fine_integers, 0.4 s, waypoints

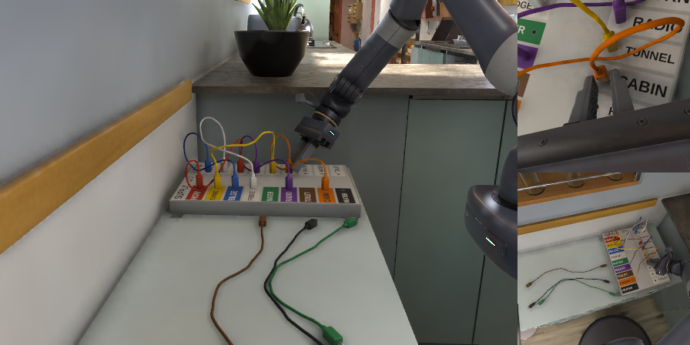R 494 -305 50, 55 31 -77, 48 -88 0, 18. Base. Camera 514 871 383, 5 -96 -29, -100 -6 0
49439,-30454,5004,-27209,-6988,-9718,1805,0,0,0

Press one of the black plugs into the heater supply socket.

45200,-32763,11557,-27496,-7124,-9399,1805,1,8,0
